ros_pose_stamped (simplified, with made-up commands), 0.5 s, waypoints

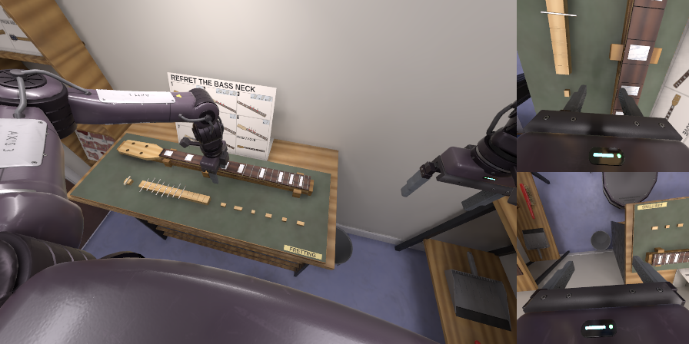R 420 -292 304, 0 0 -100, 0 100 0, 110. L 488 271 85, 0 1 -100, 100 1 0, 60. Base. Head 16 54. Camera 127 19 677, 56 16 -82, 27 -96 0
right_pose: {position: {x: 0.4200, y: -0.2921, z: 0.3041}, orientation: {x: 0.000, y: -1.000, z: -0.001, w: 0.001}}
right_gripper: {position: 0.1100}
left_pose: {position: {x: 0.4879, y: 0.2706, z: 0.0854}, orientation: {x: -0.702, y: -0.712, z: -0.003, w: 0.004}}
left_gripper: {position: 0.0604}
base: {forward: 0.0000, left: 0.0000, turn_left: 0.000}
head: {pan: 0.272, tilt: 0.950}

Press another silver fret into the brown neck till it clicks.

right_pose: {position: {x: 0.4194, y: -0.2916, z: 0.3045}, orientation: {x: 0.000, y: -1.000, z: -0.001, w: 0.001}}
left_pose: {position: {x: 0.4131, y: 0.3763, z: 0.0700}, orientation: {x: -0.702, y: -0.712, z: 0.000, w: 0.001}}
left_gripper: {position: 0.0723}
